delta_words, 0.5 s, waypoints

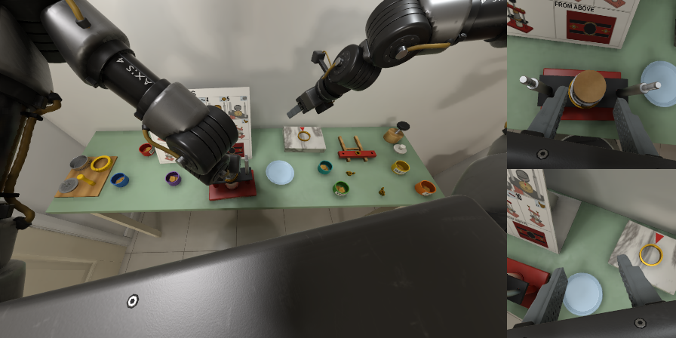R 147 372 455, -32 85 42, 80 0 60, 59. L -87 451 292, 3 86 51, 100 0 -5, 53. Base. Camera 649, 0 85 52, 100 0 0

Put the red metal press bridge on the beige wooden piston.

R near 1 tipaway 0 L right 5 up 28 near 36 tipaway 0 open 1 B500500500
